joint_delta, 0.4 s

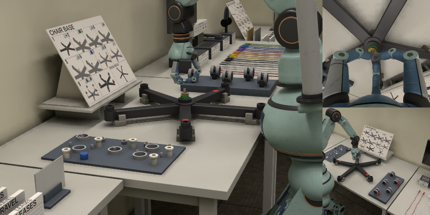R joints 13 22 122 2 31 -33, 378 -96 130, -2 0 -100, 96 30 -2, 19, tips 0 -19 132, 15 8 131, -15 8 131. Torso joints 285. Base. Camera -206 1663 582, 34 -90 -28, -94 -35 -2

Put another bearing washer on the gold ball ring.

R522526483496492480485t500502499i498498498m502499498 B500500500
